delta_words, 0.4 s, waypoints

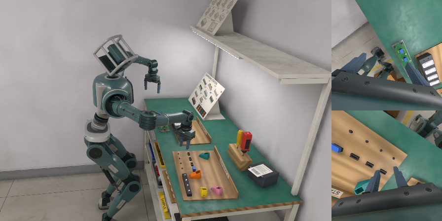R 161 923 1473, 0 100 1, -78 -1 62, 38. L -69 784 2054, 0 100 0, 84 -1 -54, 110. Base. Camera 997, 2 42 91, 100 -5 0

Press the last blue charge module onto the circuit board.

R right 29 down 4 near 93 cw 30 L right 0 tipaway 0 B500500500
